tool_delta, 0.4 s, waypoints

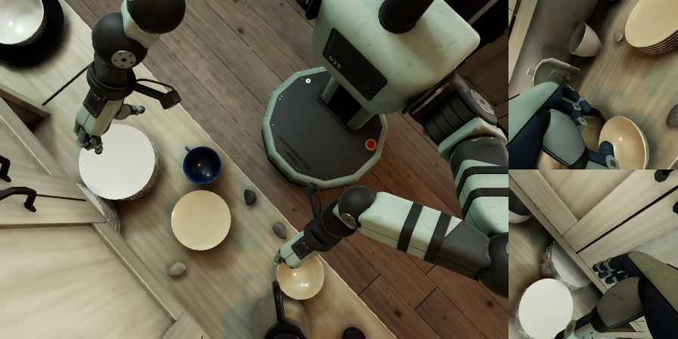R -239 657 154, 0 100 0, -73 0 -68, 81, tips 13 -10 103, 18 89 104, 3 90 105, -11 90 102. L 82 895 -68, 10 99 -13, 81 0 59, 30, tips 12 -10 91, 13 -69 92, 5 -36 62, -8 -34 56. Camera 1048, -1 99 13, 100 1 0

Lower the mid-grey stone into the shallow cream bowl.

R500500500500500500500 L561503629500487506501t500500500i500500500m500500499r499500500
